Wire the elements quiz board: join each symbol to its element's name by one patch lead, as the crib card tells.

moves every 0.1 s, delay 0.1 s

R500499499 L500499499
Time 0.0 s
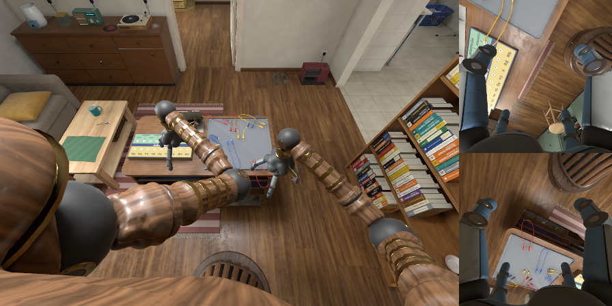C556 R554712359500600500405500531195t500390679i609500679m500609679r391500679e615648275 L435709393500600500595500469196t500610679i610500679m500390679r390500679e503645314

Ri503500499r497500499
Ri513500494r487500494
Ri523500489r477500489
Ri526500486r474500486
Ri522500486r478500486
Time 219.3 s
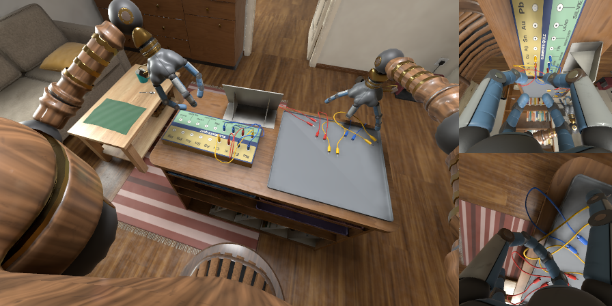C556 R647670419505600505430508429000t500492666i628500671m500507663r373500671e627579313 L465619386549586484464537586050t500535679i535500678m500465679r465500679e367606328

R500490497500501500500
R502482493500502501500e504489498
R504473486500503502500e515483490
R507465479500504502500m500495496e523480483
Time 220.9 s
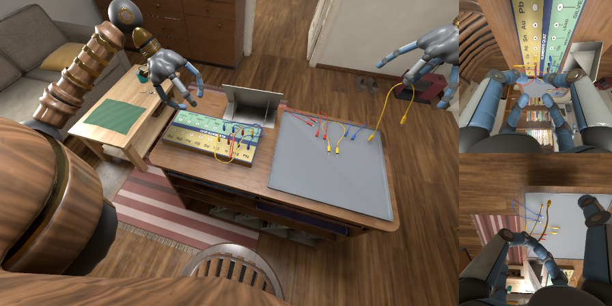C556 R652599391498600503412499453000t500493666i616500677m500507663r384500677e652538283 L465619386549586484464537586050t500535679i535500678m500465679r465500679e367606329

R489447489499506503500e491474502
R485448490499506502500e490476502
R480451491499506502500e489478503
R474455491499506502500e489479504
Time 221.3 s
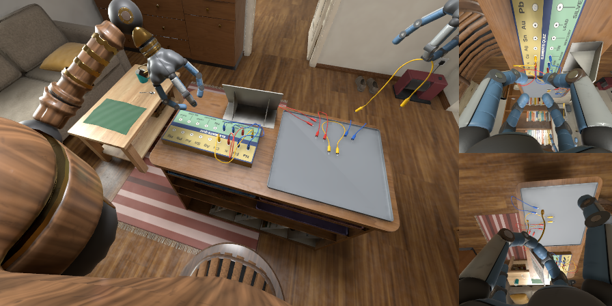C556 R646577387495600503408496461000t500493666i616500677m500507663r385500677e649526281 L465618386549586484464537586050t500535679i535500678m500465679r465500679e367605329

R469458491499505502500e489481504
R464462491499505503500e488481504
R460466492499506503500e487483505
R456471492499506502500e488485505
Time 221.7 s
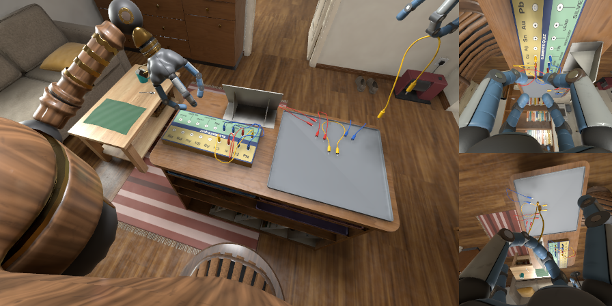C556 R630560383492600503405493470000t500493666i616500677m500507663r385500677e645516280 L465618386549586484464537586050t500535679i535500678m500465679r465500679e367605329

R453476492499506502500e489487506
R451481493499505503500e489491507
R450485493499505503500e492502512
R449488493499506503500
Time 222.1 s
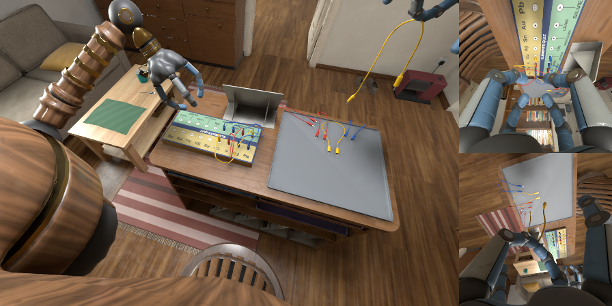C556 R608551381490599503403491479000t500493666i616500677m500507663r385500677e642512282 L465619386549586484464537586050t500535679i535500678m500465679r465500679e367606329

R450491494499506503500
R448493493500505503500e490503515
R448494493500505503500e490507518
R448495493499506503500e488504518
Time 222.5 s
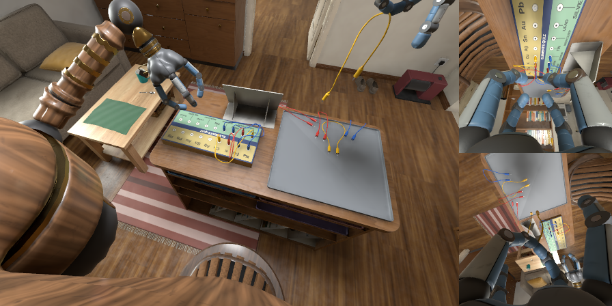C556 R585548378487599503402487488000t500493666i616500677m500507663r385500677e638512287 L465618386549586484464537586050t500535679i535500678m500465679r465500679e367605329

R448497494499506503500
R448498494500505503500e485509524
R449499494500505503500
R449500495499506503500
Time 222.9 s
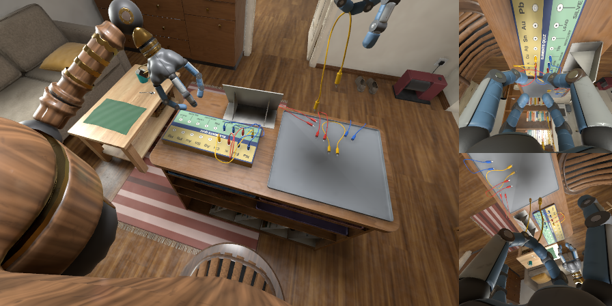C556 R561547376484599504401484497000t500493666i616500677m500507663r385500677e632513295 L465619386549586484464537586050t500535679i535500678m500465679r465500679e367605329

R448501494499506502500e479505523
R448501495500505502500e478510526
R448501496500505503500e476507523
R449502496500506503500e474500519
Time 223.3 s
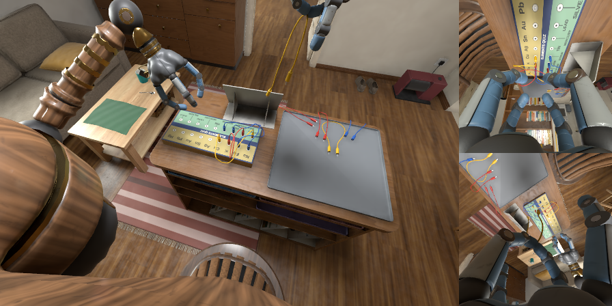C556 R537548375482598504402481506000t500493666i616500677m500507663r385500677e622515304 L465619386549586484464537586050t500535679i535500678m500465679r465500679e367605329

R449503495500506503500e472506523
R448502496500505503500e470513527
R449503498500505503500e468508523
R450504498500506502500e467501518
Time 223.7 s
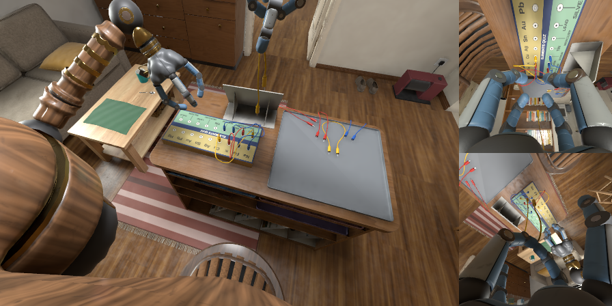C556 R514549374479598505404478515000t500493666i616500677m500507663r385500677e609517314 L465619386549586484464537586050t500535679i535500678m500465679r465500679e368605329

R452504498500506502500e466508520
R454502499500505503500e466515522
R457503500500504503500
R461503501501504502500
